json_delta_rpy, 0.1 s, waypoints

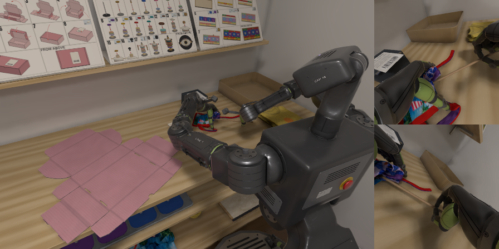R 510 -145 790, 23 -23 -94, 74 -59 33, 0, tips 18 37 107, 19 52 108, 6 45 63, -10 43 56, -22 42 51. L 604 -32 765, -27 -33 -91, -71 70 -5, 96, tips 17 10 124, 23 -116 120, 10 -109 127, -16 -134 108, -36 -120 89. Base. Camera -291 546 1466, 75 -34 -57, -40 -91 2

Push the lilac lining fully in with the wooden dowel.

{"right": {"position": {"x": -0.4, "y": -0.3, "z": 0.3}, "rotation": {"roll": 0.1, "pitch": 0.7, "yaw": 0.5}, "thumb": {"thumb_x": -0.8, "thumb_y": 11.9, "thumb_z": -5.2}, "index": {"index_x": 2.9, "index_y": -15.0, "index_z": -13.0}, "middle": {"middle_x": 0.0, "middle_y": -0.9, "middle_z": 0.3}, "ring": {"ring_x": -0.1, "ring_y": 0.2, "ring_z": -0.2}, "little": {"little_x": 0.8, "little_y": -0.9, "little_z": -0.1}}, "left": {"position": {"x": -3.1, "y": 0.1, "z": -8.0}, "rotation": {"roll": 0.0, "pitch": 0.5, "yaw": -0.4}, "thumb": {"thumb_x": -1.4, "thumb_y": -0.6, "thumb_z": -0.6}, "index": {"index_x": 0.0, "index_y": -0.7, "index_z": -0.9}, "middle": {"middle_x": -11.6, "middle_y": -2.0, "middle_z": -5.5}, "ring": {"ring_x": 0.1, "ring_y": 0.0, "ring_z": 0.0}, "little": {"little_x": -0.6, "little_y": 0.2, "little_z": -0.1}}, "base": {"forward": 0.1, "left": 0.2, "turn_left": 0.0}}
